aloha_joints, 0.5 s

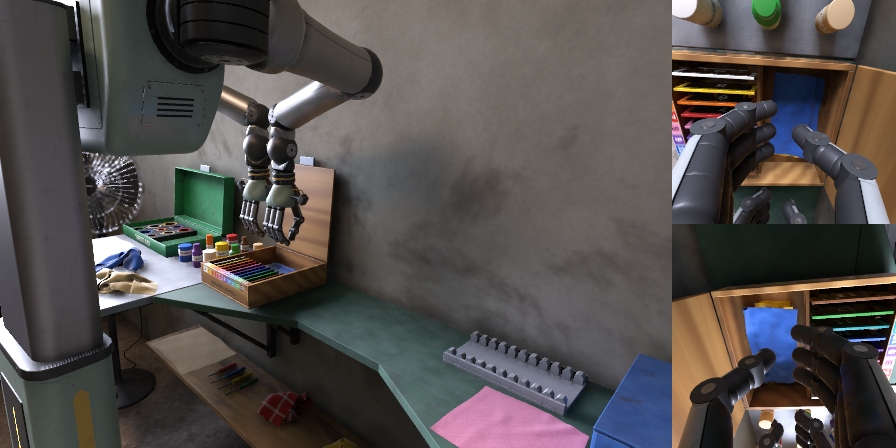R joints 85 -3 -108 83 -72 -6 2, 468 84 143, 5 0 -100, -100 8 -5, 15, tips 0 -17 145, 23 15 147, 0 15 146, -23 15 146. L joints 91 39 -116 108 -65 -9 -28, 480 199 142, 4 0 -100, 100 -9 4, 14, tips 0 17 145, 23 -15 147, 0 -15 147, -23 -15 147. Torso joints 884. Base. Camera -288 -741 454, 74 63 -24, 66 -75 2
[1.589, 0.681, -2.018, 1.886, -1.130, -0.160, -0.483, 0.11, 0.000, 0.017, 0.145, 0.023, -0.015, 0.147, 0.000, -0.015, 0.147, -0.023, -0.015, 0.147, 1.490, -0.060, -1.879, 1.452, -1.254, -0.101, 0.028, 0.12, 0.000, -0.017, 0.145, 0.023, 0.015, 0.147, 0.000, 0.015, 0.146, -0.023, 0.015, 0.146, 0.884, 0.000, 0.000, 0.000]

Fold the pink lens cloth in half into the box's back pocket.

[1.590, 0.671, -2.016, 1.888, -1.135, -0.162, -0.471, 0.12, 0.000, 0.017, 0.145, 0.023, -0.015, 0.147, 0.000, -0.015, 0.147, -0.023, -0.015, 0.147, 1.492, -0.046, -1.877, 1.470, -1.252, -0.105, 0.030, 0.12, 0.000, -0.017, 0.145, 0.023, 0.015, 0.146, 0.000, 0.016, 0.146, -0.023, 0.015, 0.146, 0.884, -0.006, -0.077, -0.097]
